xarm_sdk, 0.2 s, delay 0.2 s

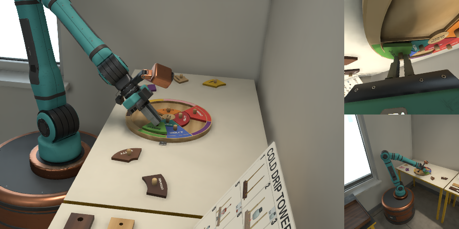R 548 -42 48, 71 12 -70, -10 99 7, 12. Base. Camera 1132 -1115 687, -39 80 -45, 88 46 6
arm.set_servo_cartesian([547.8, -41.9, 48.5, 173.9, 45.6, -178.9])
arm.set_gripper_position(96)
base.move(0.0, 0.0, 0.0)

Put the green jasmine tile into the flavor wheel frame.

arm.set_servo_cartesian([545.5, -43.0, 41.0, 176.2, 44.5, -177.2])
arm.set_gripper_position(3)
base.move(0.0, -0.1, 0.0)
